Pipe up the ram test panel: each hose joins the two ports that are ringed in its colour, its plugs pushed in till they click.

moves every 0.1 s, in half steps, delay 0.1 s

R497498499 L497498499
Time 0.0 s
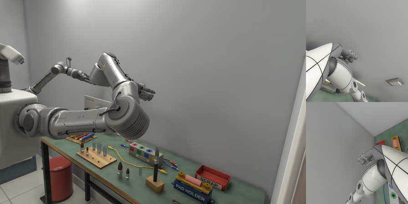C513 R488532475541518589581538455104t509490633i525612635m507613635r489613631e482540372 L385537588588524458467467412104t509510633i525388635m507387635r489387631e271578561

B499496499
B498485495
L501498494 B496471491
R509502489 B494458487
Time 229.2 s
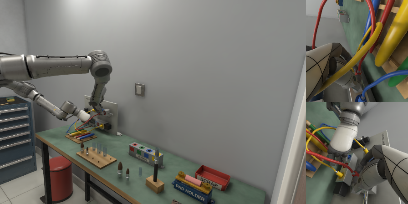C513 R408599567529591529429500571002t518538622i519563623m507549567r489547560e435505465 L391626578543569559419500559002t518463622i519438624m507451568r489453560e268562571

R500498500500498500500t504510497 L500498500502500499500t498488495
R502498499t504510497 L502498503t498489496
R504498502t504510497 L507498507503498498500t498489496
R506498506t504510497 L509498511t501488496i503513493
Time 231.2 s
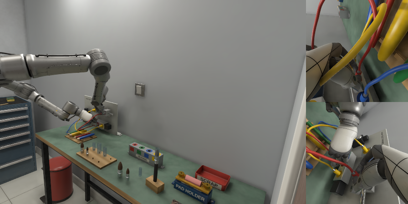C513 R410599570528591529428500570002t518538621i519563623m507549567r489547560e433504468 L394626582543566561418500557002t517463622i519439623m507451568r489453560e270564570

R508500509500498500500 L507500510502494499500t504468483i507530478
R509500511 L509500513t504468484
R507500510 L508502516t504468484
R508500512 L508502516t504468484i507529479
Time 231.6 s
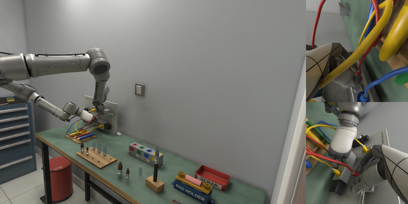C513 R411599571528591529427500569002t518538621i519563623m507549567r489547560e431503469 L395626582542565563416501555002t517463622i519439623m507451568r489453560e271566569

R511500512 L509502518t504468484
R512500514 L510504519t504468483
Rt503530484i506471479 Lt504468483
Rt503530485 Lt503468483
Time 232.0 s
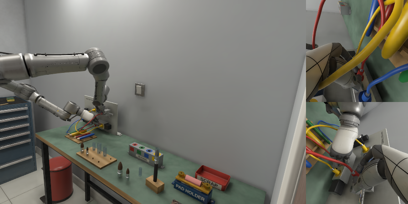C513 R412599572528591529427500569002t518538621i519562623m507549567r489547560e430503471 L397625584542565563416501555001t517463622i519440622m507451568r489453560e273566569

Rt503530485 L504508509t503468483i506527481
Rt504530485 Lt503468483
Rt504530485 Lt503468483
R506498508t504530485 Lt503468483
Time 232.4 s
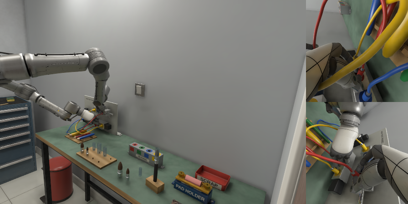C513 R412599572528591529428500569001t518538621i520562623m507549567r489547560e430503471 L397625584542565563416501555001t517463622i519440622m507451568r489453560e273565569

Rt504530485 Lt503468483
Rt504530485 Lt503468482
Rt504530485 Lt503467482
Rt504530485 Lt503467482
Rt504530485 Lt503468482
Rt504530485 Lt503468482
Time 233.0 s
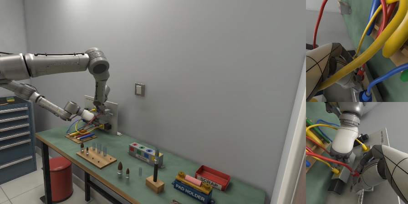C513 R412599572528591529428500569001t518538621i520562623m507549567r489547560e430503471 L397625584542565563416501555001t517463622i519440622m507451568r489453560e273565569

Rt504530485 Lt503468482
Rt504530485 Lt503468482
Rt504530485 Lt503468482
Rt504530485 Lt503468482
Rt504530485 Lt503468482
R503498505t504530485 L502506506t501479491i503518490
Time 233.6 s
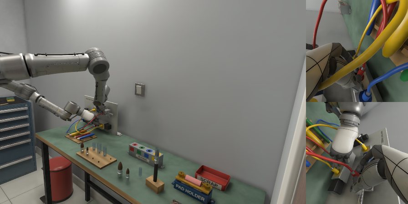C513 R412599572528591529428500569001t518538621i520562623m507549567r489547560e430503471 L397625584542565563416501555001t518463622i519440622m507451568r489453560e273565569

R500498500t504530485 L500502500t500496499i500503499
R498498497t504530485 L499498498t500501500i499500500
Rt504530485 Li499499500
Rt504530485 L498498497t500502500i500498500
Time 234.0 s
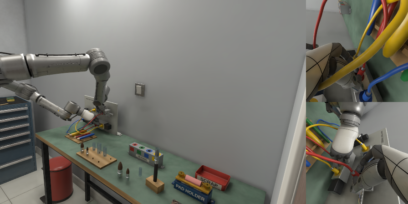C513 R412599572528591529428500569001t518538621i520562623m507549567r489547560e431503470 L397625584541565563416501554001t517463622i519440623m507451568r489453560e273565569

R498498497t504530485 L498498497i500498500
Rt504530484 Lt499505500i499496500
Rt503527487i505474482 Lt499505500i499493500m500501505r500502504
Rt502522491i504478487m500500498r500501498 Lt499503500i499494501m500501506r500503507
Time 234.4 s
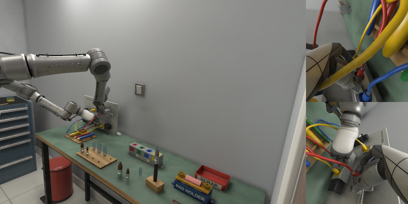C513 R412599572528591529428500569001t518538621i520562623m507549567r489547560e431503470 L397625584541565563416500554007t517466622i519436623m507451568r489454560e272565569

Rt501516494i503483491m500501498 Lm500500506r500502508
Rt501513495i502486493m500500499 Li500498501m499500506r500501506
Rt501514495i503485492m500500501r500500501 Li500499500m499501506r500500504
Rt501513495
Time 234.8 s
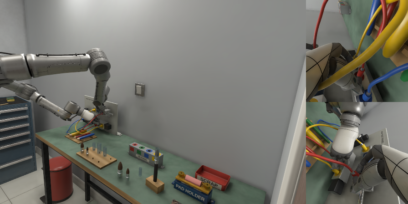C513 R412599572528591529427500569002t518538621i519563623m507549566r489547558e431503470 L397625584541565563416500554011t517468622i518431624m507452576r489457569e272565569

R501500497t501513495 Lm500500502
Rt501513495 Lm500500502
Rt501515495 Lr500500501
Rt501518493i504481489m500499501 Lm500500501
Rt502522491i505478487
Rt503526488i506474483
Rt503529485i507472480 L498500497
Rt503530484i507471478 L497502495502502499500
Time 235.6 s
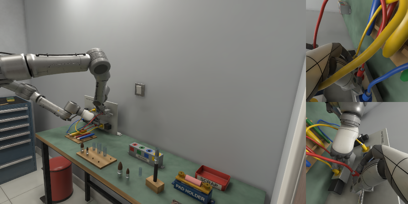C513 R412599572528591529427500569001t518538621i519563623m507548568r489547560e431503470 L397625584541565563416501554010t517468622i518430624m507453580r489456572e272565569

Rt503530485 L493504493503504498500
Rt503530485 L492504491503506498500
Rt503530485 L493504493503506498500
Rt503530485 L494504494
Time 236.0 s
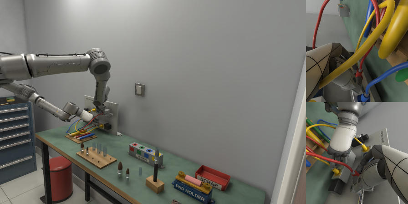C513 R412599572528591529428500569001t518538621i519563623m507548568r489547560e431503470 L396626583544564563418500557010t517468622i518430624m507453580r489456572e271566569

Rt503530485 L495504496502502499500
Rt503530485
Rt503530485
Rt503530485 Lt500499500i500501500
Rt503530484i507470478 Lt500496500i500504500
Rt503530484 Lt501496500i501505500
